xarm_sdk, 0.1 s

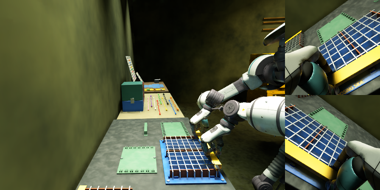R 564 15 68, -12 0 -99, 99 0 -12, 6, tips 22 38 153, 24 73 154, 9 56 79. L 567 249 69, -12 0 -99, -99 0 12, 6, tips 21 -38 153, 24 -74 155, 9 -56 78. Base. Camera 869 1078 558, 3 -98 -20, -100 -3 -4
right.set_servo_cartesian([564.2, 14.8, 68.0, -173.1, 0.3, 89.9])
right.set_gripper_position(46)
right.move_thumb(21.9, 37.8, 152.9)
right.move_index(24.0, 73.3, 154.3)
right.move_middle(8.9, 55.9, 78.8)
left.set_servo_cartesian([566.7, 249.1, 68.6, 173.1, 0.1, -90.3])
left.set_gripper_position(45)
left.move_thumb(21.0, -38.5, 153.0)
left.move_index(23.9, -74.0, 154.6)
left.move_middle(9.1, -56.3, 78.4)
base.move(0.0, 0.0, 0.0)

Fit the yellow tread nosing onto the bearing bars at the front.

right.set_servo_cartesian([567.3, 13.3, 64.3, -172.1, 0.0, 90.8])
right.set_gripper_position(0)
right.move_thumb(25.5, 74.4, 137.9)
right.move_index(31.0, 39.7, 137.7)
right.move_middle(8.8, 55.9, 78.7)
left.set_servo_cartesian([567.5, 249.4, 65.4, 172.5, 0.5, -89.8])
left.set_gripper_position(0)
left.move_thumb(26.2, -75.2, 138.1)
left.move_index(31.1, -38.1, 137.8)
left.move_middle(9.1, -56.3, 78.3)
base.move(0.0, 0.1, 0.0)
